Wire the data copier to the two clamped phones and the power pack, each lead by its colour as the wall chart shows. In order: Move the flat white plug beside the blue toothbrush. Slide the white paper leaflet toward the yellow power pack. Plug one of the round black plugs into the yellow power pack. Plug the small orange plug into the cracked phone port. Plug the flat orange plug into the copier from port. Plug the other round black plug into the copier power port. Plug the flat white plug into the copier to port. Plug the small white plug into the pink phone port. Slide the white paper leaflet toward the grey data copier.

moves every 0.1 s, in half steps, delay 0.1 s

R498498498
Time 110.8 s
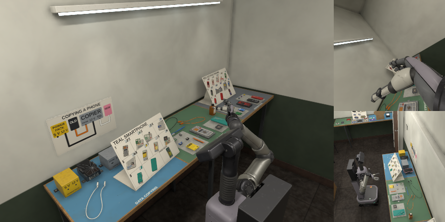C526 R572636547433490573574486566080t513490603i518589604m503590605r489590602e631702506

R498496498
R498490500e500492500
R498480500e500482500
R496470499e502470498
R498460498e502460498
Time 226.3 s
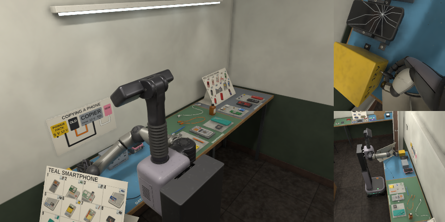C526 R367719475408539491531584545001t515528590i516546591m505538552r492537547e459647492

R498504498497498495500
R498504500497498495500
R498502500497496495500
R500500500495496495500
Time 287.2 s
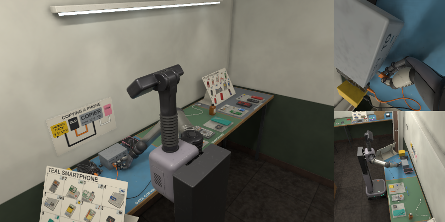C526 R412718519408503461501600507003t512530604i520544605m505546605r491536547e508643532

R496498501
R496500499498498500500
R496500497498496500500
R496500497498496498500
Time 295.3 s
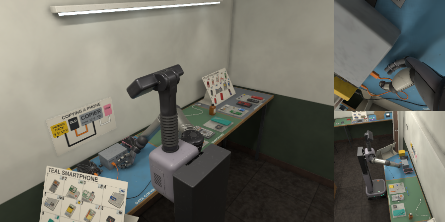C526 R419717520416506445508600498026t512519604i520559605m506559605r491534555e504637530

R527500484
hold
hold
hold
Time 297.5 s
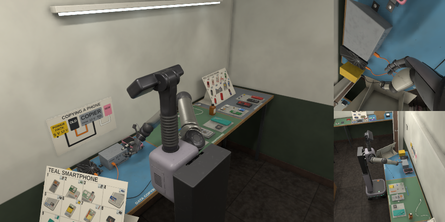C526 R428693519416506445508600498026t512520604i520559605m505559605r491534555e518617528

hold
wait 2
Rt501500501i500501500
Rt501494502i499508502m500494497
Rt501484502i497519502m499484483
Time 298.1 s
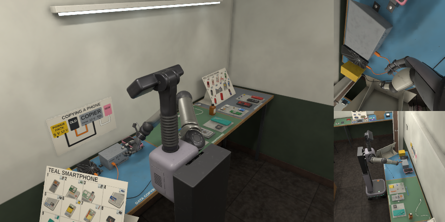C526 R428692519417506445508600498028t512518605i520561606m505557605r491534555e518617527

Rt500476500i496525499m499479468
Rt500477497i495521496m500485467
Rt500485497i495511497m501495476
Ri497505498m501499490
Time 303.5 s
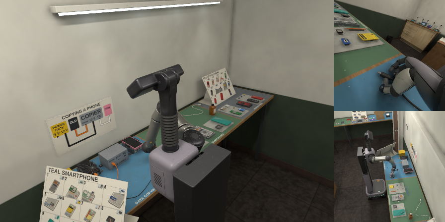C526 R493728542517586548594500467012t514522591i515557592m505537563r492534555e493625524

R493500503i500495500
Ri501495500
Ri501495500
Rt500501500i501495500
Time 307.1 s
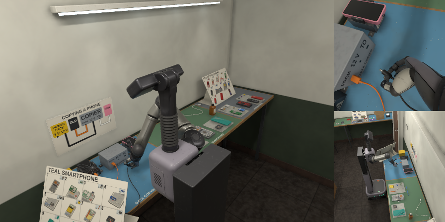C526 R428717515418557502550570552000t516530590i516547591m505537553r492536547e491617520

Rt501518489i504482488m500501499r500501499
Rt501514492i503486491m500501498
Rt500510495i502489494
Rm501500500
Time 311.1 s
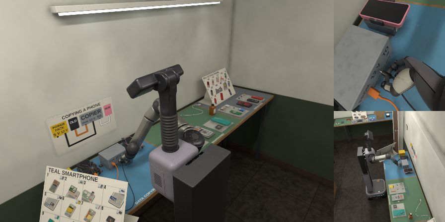C526 R417720527416554499544569557001t515529590i517547592m505538552r492537546e487622519

R498502500497498495500t503515492i502485490
R498502500495498495500t503518490i503484488
R500502500493500493500t503516491i503486490
R500498500491500490500t504518490i504484489
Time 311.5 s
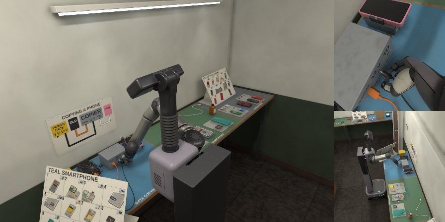C526 R417720527418557496545570556001t515528590i516546591m505538552r492536547e485620517

R500496500490498488500t504520487i504483487
R500494500488498488500t505522485i505481485
R500492502490498488500t505524483i505479483
R500492502489498490500e492488487
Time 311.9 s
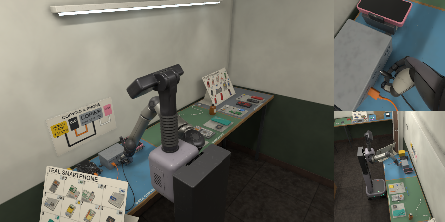C526 R417720527421561492549570552001t514529590i516546591m505538552r492536547e483617514

R500494502493498493500e497494493
R498494502
hold
R498494502
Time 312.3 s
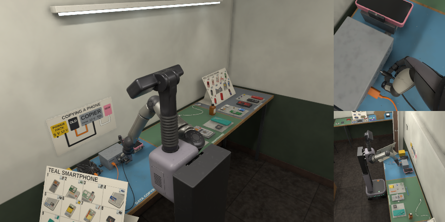C526 R417719527424565489552570549001t514529590i516546591m505538552r492536547e481615512

R496496501
R495498503
hold
hold
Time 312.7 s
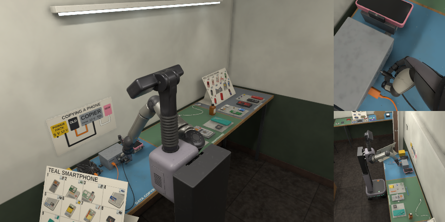C526 R417719527425565488552570549001t514529590i516546591m505538552r492536547e482615512

hold
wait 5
R496498501498504500500
R496496501497510495500
R494496501495512495500
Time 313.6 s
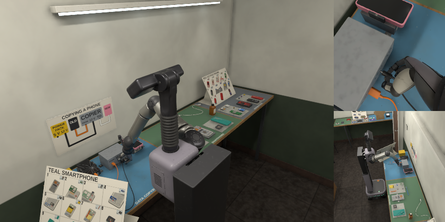C526 R417719527425565489553570549001t514529590i516546591m505538552r492536547e482616512

R494496501497508495500
R493496503
R493496505
R491498507
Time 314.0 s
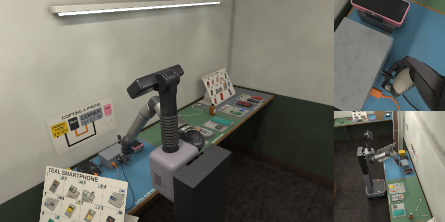C526 R417719527426567491557569544000t514529590i516546591m505538552r492536547e482616513

hold
R491498507
hold
R488496508
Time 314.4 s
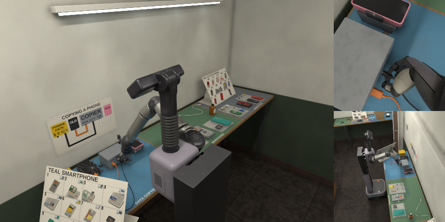C526 R416719527426567491557569544000t514530590i516547591m505538552r492536547e482617514

R488496510
R488496510
R486496510
R484498510
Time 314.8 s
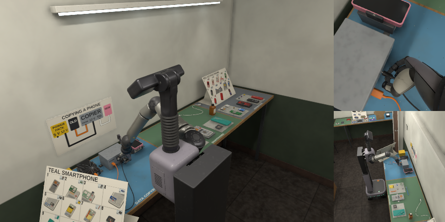C526 R416719528426567491557569544000t513530590i516547591m505538552r492536547e483618514

R484498511
R484498511
R484498513t505522484i505478482
R482496513
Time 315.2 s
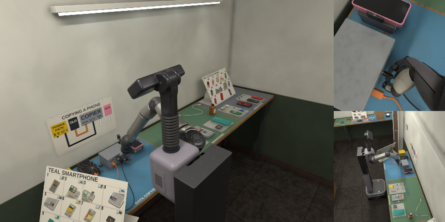C526 R416719528426567491557569544000t512530589i516547591m505538552r492536547e482618514

R481496515
hold
R484498510
R482498509
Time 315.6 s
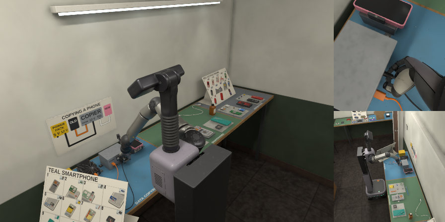C526 R415719529426567491557569544000t511530589i516547591m505538552r492536547e483619515

R480500511
hold
R480498513
R496502501500500500500
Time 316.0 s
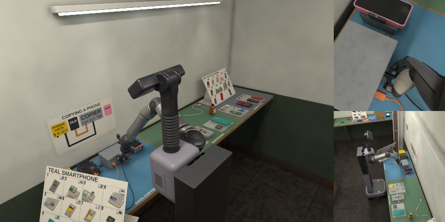C526 R415719529426567491557569544000t510530588i516547591m505538552r492536547e483619515

hold
hold
R493502503
hold
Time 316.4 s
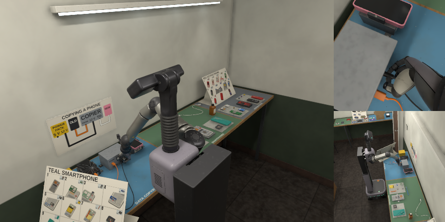C526 R415719529426567492557569544000t511530589i516546591m505538552r492536547e483618515

hold
R496502501t505514492i503485490
R498502498t501503499i501497499
Rt500499500i500501500
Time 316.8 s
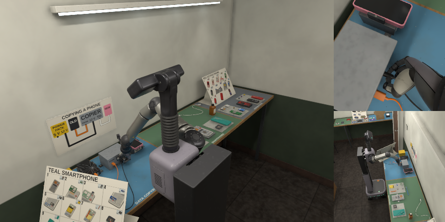C526 R415719529426567492557569544001t511529589i516547591m505538552r492536547e483618515

Rt500498500i500502500
Rt500497500i499503500
Rt500494500i499507500m500499502r500499501
Rt501490502i498511500m500499505r500499504
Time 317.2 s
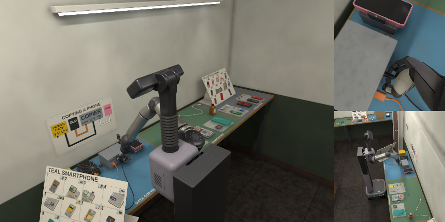C526 R415719529426567491557569544005t510526589i516550591m505538552r492536547e483618515

Rt503494501i499508500r500499504
Rt503498501m500500505r500499505
Rr500499504
R500498498m500500503r500499504
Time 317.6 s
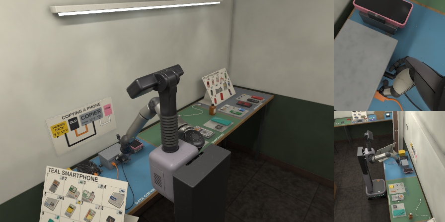C526 R415719529426567491557569544016t513519590i514559592m505537558r492534552e483618515

R500498498m500500503
Rm500500504
Rm500500505
Rm500500505
Rm500500505
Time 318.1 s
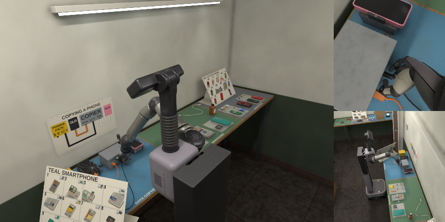C526 R416719529426567491557569544015t513520590i514559592m505537562r492533555e483618515

R500500498
R505496497
R513490496
R526482492
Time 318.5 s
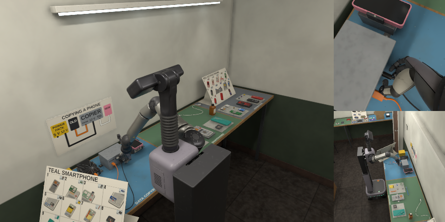C526 R416719529426567491557569544015t513520590i514559592m505537566r492533555e483617515

R541478483m500500498
R554480470m500500497
R555484463
R548486466e501458470
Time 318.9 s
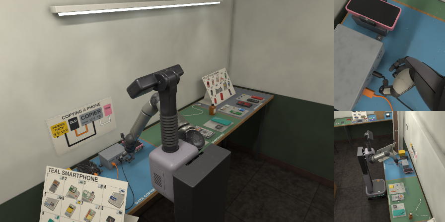C526 R425715525426567491557569544015t514520590i514559592m505537563r492533555e486609512

R533490475e500470478
R518494487e500484488
Re501496496
hold
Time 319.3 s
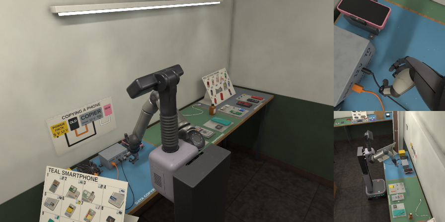C526 R429714522426567491557569544015t514520590i514559592m505537563r492533555e486606509

hold
hold
hold
R498500498
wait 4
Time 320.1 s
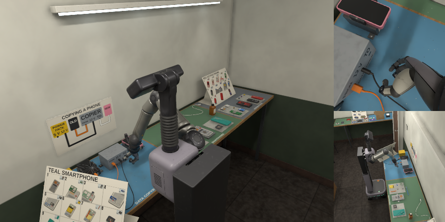C526 R429714522426567491557569544015t514520590i514559592m505537563r492533555e486606509

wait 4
R500488498
R502472498
R506446499
R512422498
R514408498
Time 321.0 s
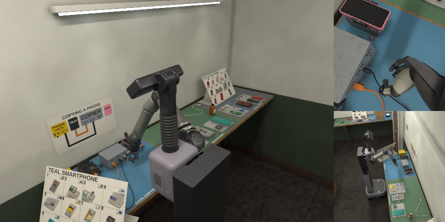C526 R429710522426567491557569544015t514520590i514559592m505537563r492533555e489603509

R514406498
R511426498
R507448497
R503474496
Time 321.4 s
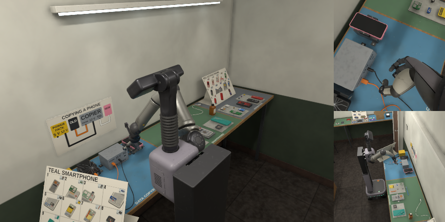C526 R432693522426567491557569544015t514520590i514559592m505537563r492533555e504596510

R500488498
hold
hold
hold
Rt501498504i499503505m500500503
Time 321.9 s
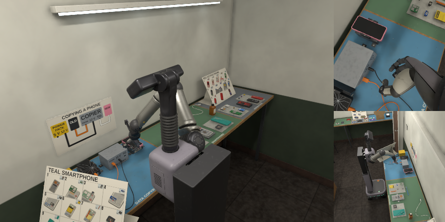C526 R432691522426567491557569544015t514520590i514559592m505537563r492533555e505595510

Rt501490511i500512512m499504519
Rt500479513i503523512m499520535
Rt500475508i505524506m499546536
Rt499480502i505516501m501547522
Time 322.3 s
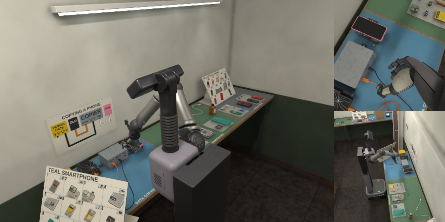C526 R432691522426567491557569544056t514500604i516582605m504556599r492533555e505595510

Ri504507500m501530506
Rm501514500
Rt499498500i501500500
hold
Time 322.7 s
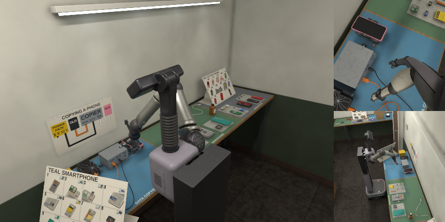C526 R432691522426567491557569544080t513489603i520588605m505589605r492533555e505595510

hold
hold
B500497500
B500491500
B500484500
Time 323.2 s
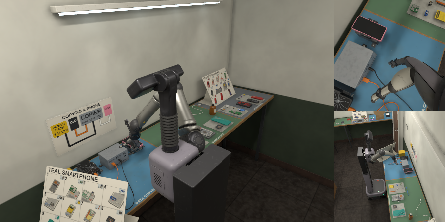C526 R433691522426567491557569544080t513489603i520588605m505590605r492533555e506595511

B500478500
B500472500
B500466500
B501460500
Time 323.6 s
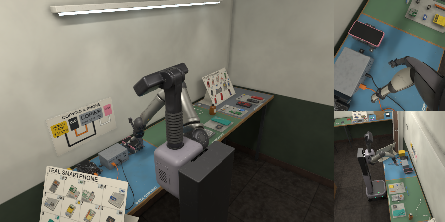C526 R438691528426567491557569544080t513489603i520588605m505590605r492533555e512595517

B501454500
B500449500
B500445500
B500441501
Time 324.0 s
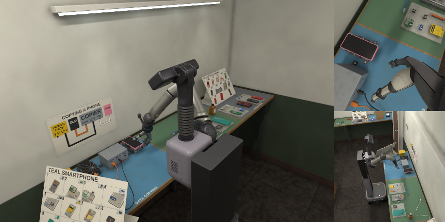C526 R451691542426567491557569544080t513489603i520588605m505590605r492533555e525595531

B501437501
B501434500
B500431500
B500428500
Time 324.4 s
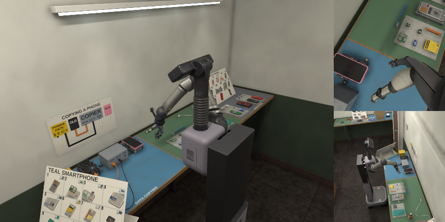C526 R469691562426567491557569544080t513489603i520588605m505590605r492533555e542595550

B500427500
B501426500
B501425501
B501425501
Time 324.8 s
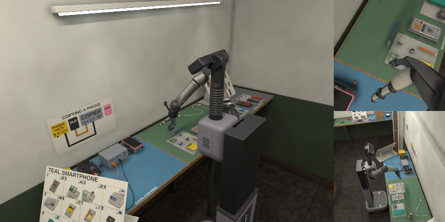C526 R491691584426567491557569544080t513489603i520588605m505590605r492533555e564595573

B500426500
B500427500
B500429500
B501431500
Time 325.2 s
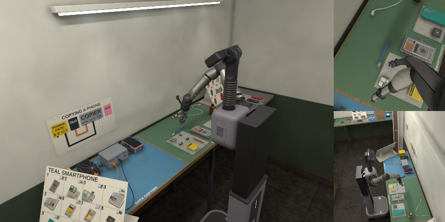C526 R515691610426567491557569544080t513489603i520588605m505590605r492533555e590595602

B501434500
B501437500
B500441500
B500445501
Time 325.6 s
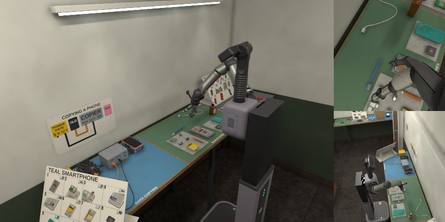C526 R531691629426567491557569544080t513489603i520588605m505590605r492533555e604595617

B500450501
B500455500
B500460500
B501466500
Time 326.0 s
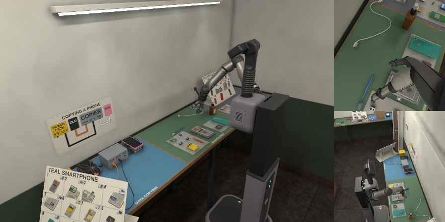C526 R546691645426567491557569544080t513489603i520588605m505590605r492533555e619595633

B501472500
B500479500
B500485500
B500491500
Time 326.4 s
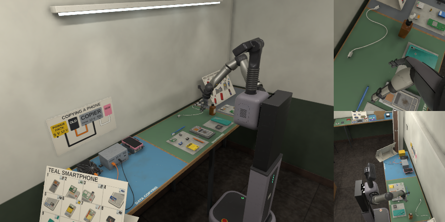C526 R554691654426567491557569544080t513489603i520588605m505590605r492533555e627595642

hold
hold
hold
R495498503504494503500t500509502i500493501m500493500
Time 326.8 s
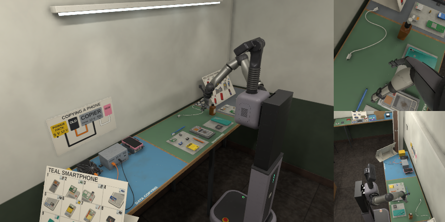C526 R556691655426567491557569544080t513489603i520588605m505590605r492533555e629595644

R490498511507488505500t500514502i500488501m500488500
R478500523515476509500t500512501i500490500m500489500
R468500533520466512500i500494499m500489500
R456502543526454514500i500493499m500488500
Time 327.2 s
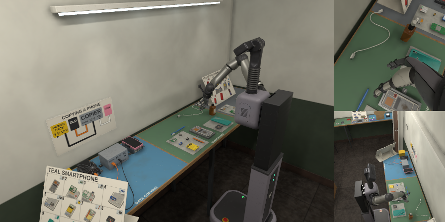C526 R553691658425565488550568553063t512501605i520576606m505578605r492533555e628596645

R449502552532446515500t500503499i500490500m500488500
R446506556534440514500t500503498i500490499m500488499
R446506554536438512500t500507499i500489500m500495500
R446510554537438508500t500509500i500495500m500495500
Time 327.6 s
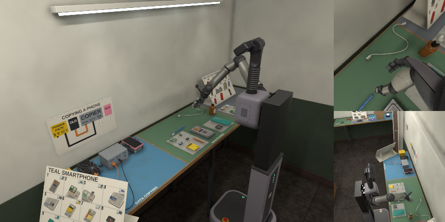C526 R546692665425562476526561575047t513505605i520566605m505565605r492533555e626600647

R447512552538438504500t500511500i500495500m500496500e476546524
R447516548538438500500t500504499m500497499e489562539
R449520548539438498500t501518496i499489498m500490497r500501498e511586557
R452524547539440496500t500504500i500499500m500499500r500501500
